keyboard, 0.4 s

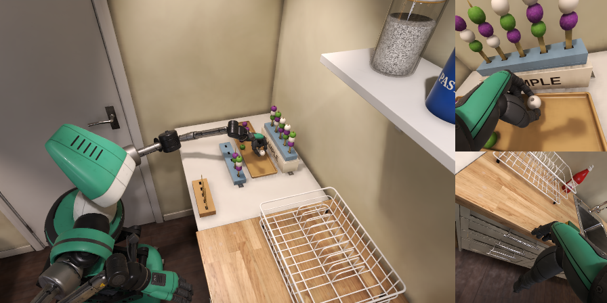R -172 896 354, 0 100 0, 100 0 8, 96, tips 15 -12 123, 21 106 124, 4 106 125, -13 107 122, -28 104 102. L 175 968 1063, 31 93 -18, -76 13 -64, 13, tips 15 -28 124, 15 -67 125, 6 -44 69, -10 -40 62, -21 -39 56. Base. Camera 988, 0 67 74, 100 0 0

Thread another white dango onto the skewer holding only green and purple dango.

L> a52 r57 s21 e4 x13 ring 0 -1 -1 little 0 -1 -2
